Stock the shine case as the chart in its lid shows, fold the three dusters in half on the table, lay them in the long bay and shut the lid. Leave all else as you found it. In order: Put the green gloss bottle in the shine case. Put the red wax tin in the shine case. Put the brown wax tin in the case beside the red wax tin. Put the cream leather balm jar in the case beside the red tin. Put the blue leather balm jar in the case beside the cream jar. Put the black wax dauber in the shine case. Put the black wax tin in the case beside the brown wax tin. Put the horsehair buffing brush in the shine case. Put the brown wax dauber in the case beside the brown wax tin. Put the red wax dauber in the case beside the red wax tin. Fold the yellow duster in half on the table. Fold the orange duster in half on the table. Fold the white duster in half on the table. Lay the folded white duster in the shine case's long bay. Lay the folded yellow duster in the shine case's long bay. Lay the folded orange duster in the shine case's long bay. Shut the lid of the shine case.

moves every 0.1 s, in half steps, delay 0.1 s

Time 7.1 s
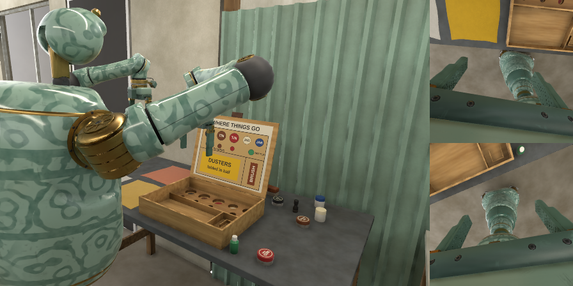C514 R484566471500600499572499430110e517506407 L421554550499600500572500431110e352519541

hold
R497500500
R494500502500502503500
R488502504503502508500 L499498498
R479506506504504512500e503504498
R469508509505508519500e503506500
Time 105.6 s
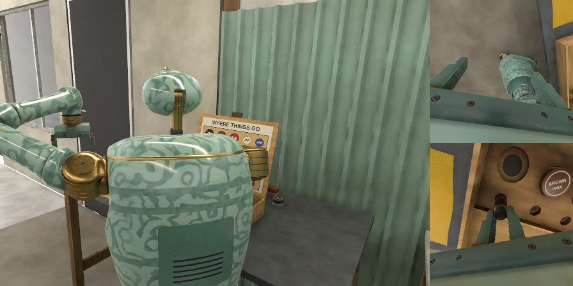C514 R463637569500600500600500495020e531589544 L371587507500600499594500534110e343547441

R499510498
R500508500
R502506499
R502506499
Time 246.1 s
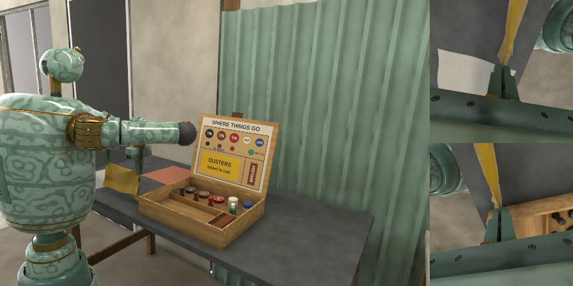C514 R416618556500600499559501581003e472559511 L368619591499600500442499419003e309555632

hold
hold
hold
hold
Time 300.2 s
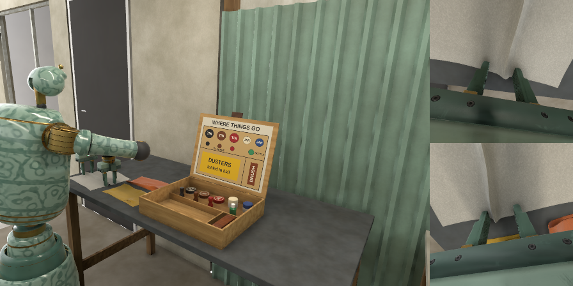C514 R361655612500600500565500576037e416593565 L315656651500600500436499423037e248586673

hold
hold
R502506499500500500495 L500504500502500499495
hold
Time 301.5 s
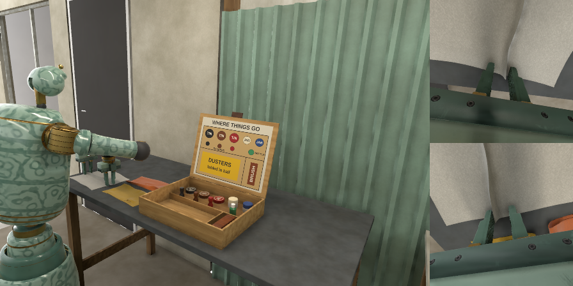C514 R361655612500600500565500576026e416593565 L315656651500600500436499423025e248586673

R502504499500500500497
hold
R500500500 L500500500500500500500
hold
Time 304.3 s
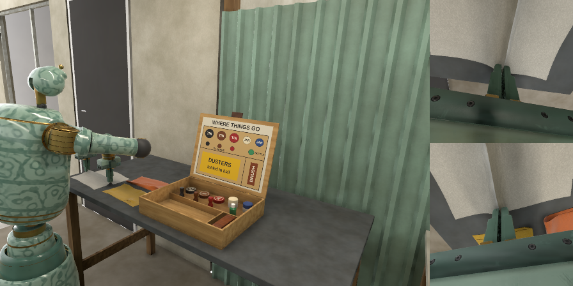C514 R361650612500600500564500577003e417589565 L315651650500600500437500423003e246583673

R496452498500498500500 L494454495501498502500
R494448499500496500500 L492452493500496500500
R493448498 L491450492
R492450496500496500500 L488450491500498500500
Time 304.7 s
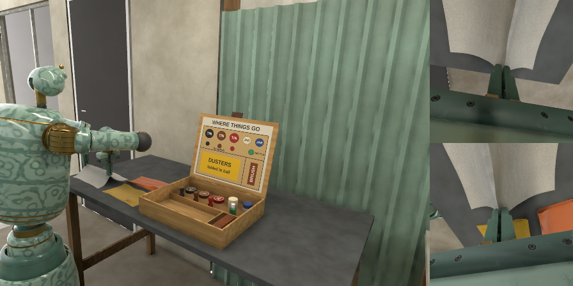C514 R361640612500600500563500578003e418581566 L314641649500600500438500421003e245578673

R492448496 L487450490500498500500
R492448496500498500500 L489450489500496500500
R492452496500496500500e498470504 L490454490
R493458498 L491458492500498503500
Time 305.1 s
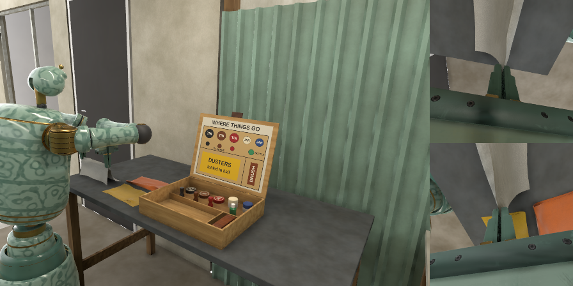C514 R359629611500600501561500579003e418572567 L311630647501600501440501420003e243572673

R496464498 L491464492498498501500
R496468498500498500500 L492470493500498500500
R495474496 L495476494500498500500
R496480498 L496482495
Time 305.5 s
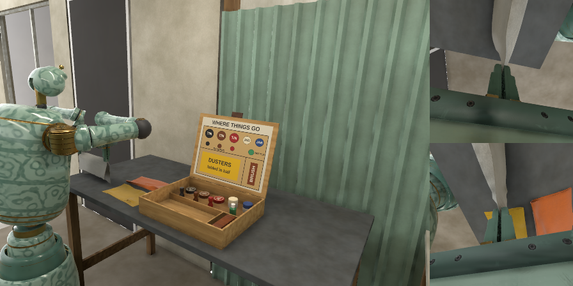C514 R358621611500600501559499580003e417565568 L309622646501600500441501419003e241567673

L498490497
L499496498
hold
hold
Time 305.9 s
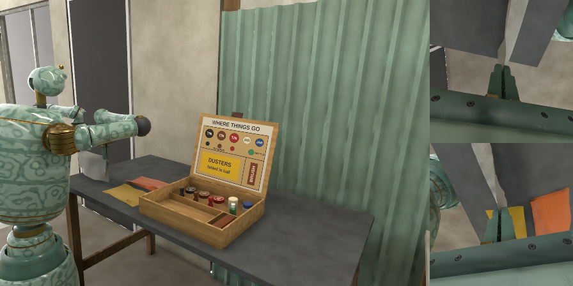C514 R358619611500600501559499580003e417564568 L309620645500600500441500419003e241567672

hold
hold
hold
hold
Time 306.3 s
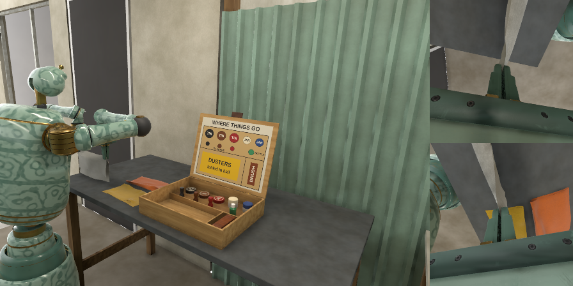C514 R358619611500600501559499580003e417564568 L309620645500600500441500419003e241567672

hold
R501504502 L501504502
R502508503498500501500 L502510503
R505514504 L503514508498500501500
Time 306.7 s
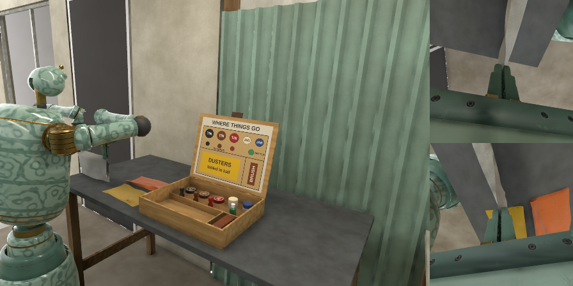C514 R358619611500600501559499580003e417565568 L309620646500600500441500419003e241567672

R508518507498498501500 L505516509
R509520511498498501500 L510518513498498501500
R511522514496500501500 L512522516497498502500
R515522519496500501500 L516522521497500502500
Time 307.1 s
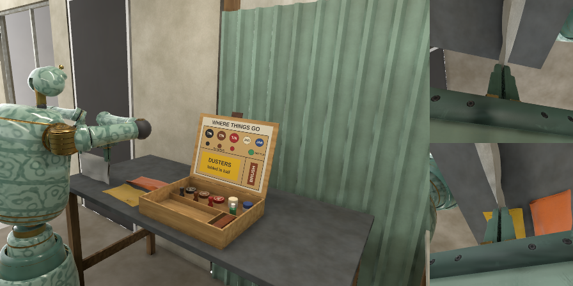C514 R359623613499600499559502581003e417568568 L310624648499600499442499419003e242569673

R518522524497500502500 L516522523497500502500
R518522524495500504500 L517520525497500502500
R518520524495500504500 L518520524495500504500
R518520524495500504500 L517520525495500504500
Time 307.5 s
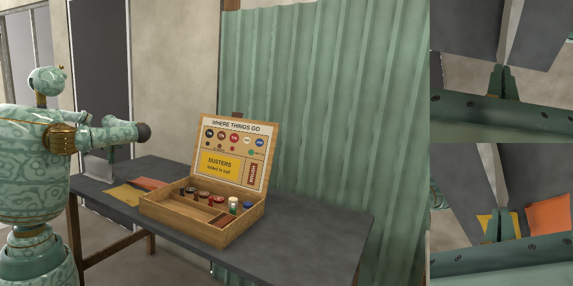C514 R364628618497600494559507581003e416574569 L314629653497600496442494419003e246572674

R518522524495500504500 L517520525495500504500
R517522522495500504500 L518520524495500504500
R517522522495500504500 L518522524494500505500
R517522522494500505500 L516522523492500503500
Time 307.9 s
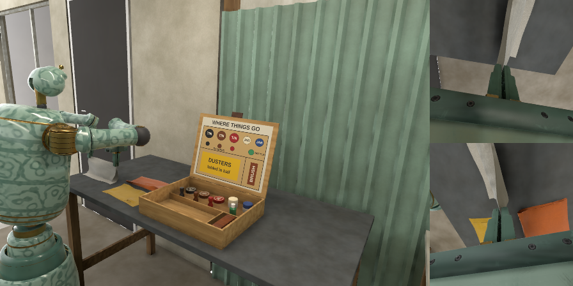C514 R367633623494599491559511580003e415577570 L318634658494599492442489419003e250574675

R517524522494500505500e488528507 L516522523494500502500
R517524522495500504500 L514524522495500504500
R517526519495500504500 L516524521495500504500
R515528519494500505500 L515526519494500505500
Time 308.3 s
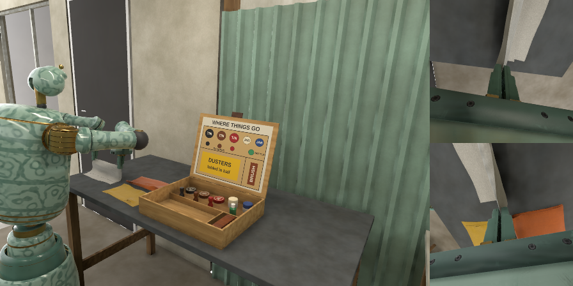C514 R371638628490599486558517580003e412582572 L321639663491599486442483420003e254577675

R513528517494500505500 L512528519494500505500
R512530516495500504500 L511530517494500505500
R512530516495500504500 L512528516494500505500
R514528515495500504500 L512528516
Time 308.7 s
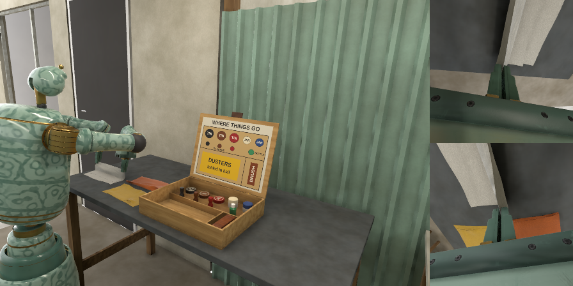C514 R374644632486597481557523579003e409586575 L324645667487597481443477421003e260580675

R511526514497500502500 L509526515497500502500
R507522509498500501500 L507522512
R506520508498500501500 L506518508498500501500
R506514505 L505514506
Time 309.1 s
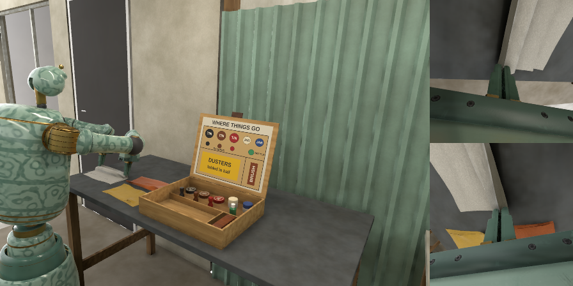C514 R376650635484596478557527578003e405590577 L327651670485596478444473422003e264584675

R504510505 L504510505
R501506502499500498500 L501508502
hold
hold
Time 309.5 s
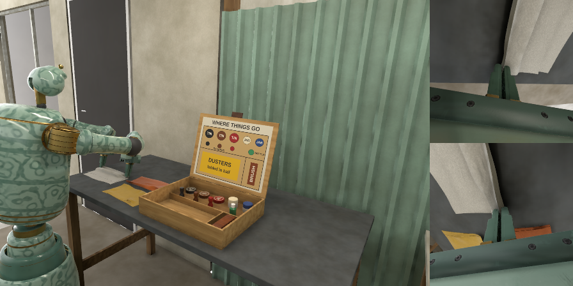C514 R377652636484596478556528578003e403591579 L328653672485596478444473422003e266585675

L496504498500500503500
hold
hold
R500504500503500498500 L499502498503500498500
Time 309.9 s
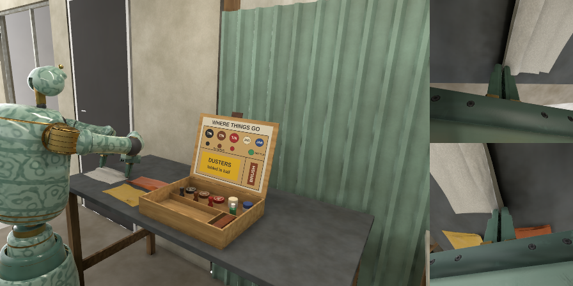C514 R377652636484596477556528578003e403591579 L328653672484596478444473422003e266585675

R500504500508502494500 L499502498506500495500
R502504499511502491500 L496500498509500493500
R502502499514500489500 L496500498513500490500
R500504500517500487500 L499502498517500487500
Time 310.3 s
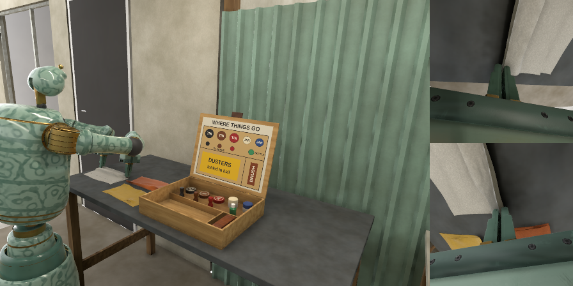C514 R377652637487598482558522579003e405591577 L328653672487598482443478421003e264585675

R499506498520500487500 L499504498519500485500
R500508497519500488500 L496504498519500488500
R500510497516500488500 L498506497517500489500
R499510498513500490500 L499506498513500490500
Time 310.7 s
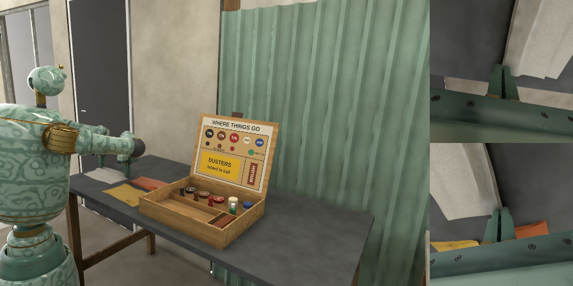C514 R377652637496600496559506581003e409591573 L328653672497600495442494419003e258585675

R499510498509500493500 L499506498508500494500
L499506498503500498500
hold
L498504497
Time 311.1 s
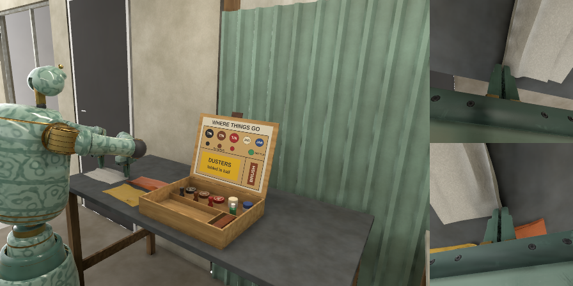C514 R377652637501600503559497581003e411592571 L328654672502600503441503419003e255586674

hold
hold
R500508497 L500500500
R500504497
L500502500
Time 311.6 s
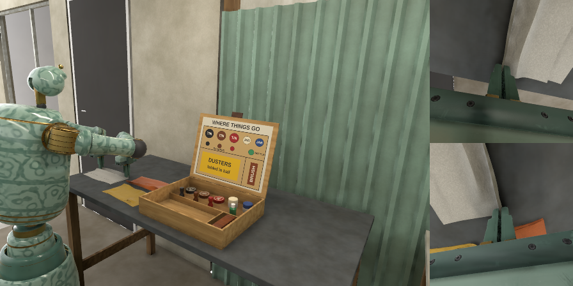C514 R377652637501600503559497581003e411592571 L328654671502600502441503419003e255586674

R500502497
L500502500
R500502497499500498510 L500502500500500500510
hold
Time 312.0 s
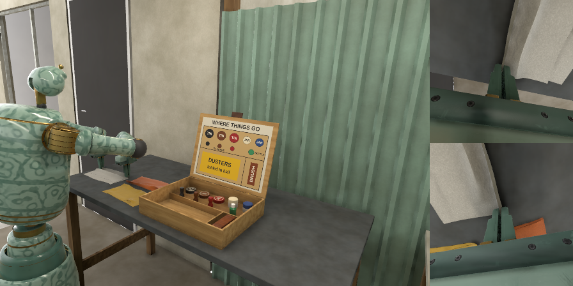C514 R377652637501600503559497581003e411592571 L328655672502600502441503419003e255586674

hold
R497502500 L499496498
R497506500500500500506 L499494498502500499506
R499506498
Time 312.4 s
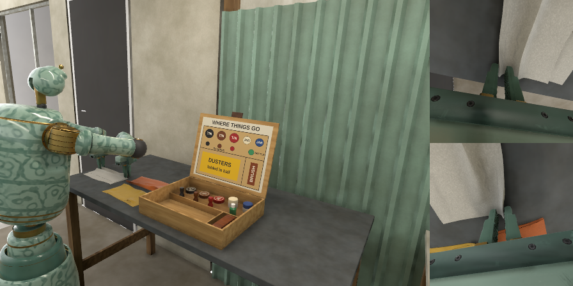C514 R377652637502600502559497581013e411592572 L328655672502600502441503419013e255586674

L500500500
R502500499 L500502500
R500502500502500499506 L500502500500500500505
L499502498
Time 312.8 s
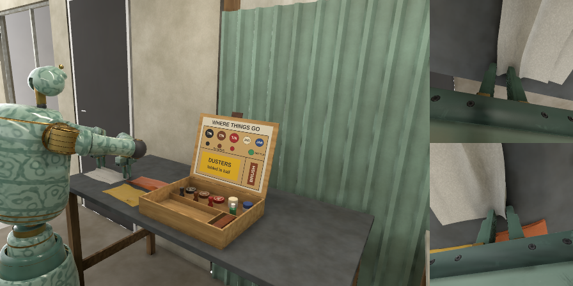C514 R377653637502600502559497581019e410592571 L328655672502600503441503419019e255586674

R499500498500500500505 L499502498500500500506
R500500500 L499502498
R500502500500500500506 L500502500500500500506
L500502500
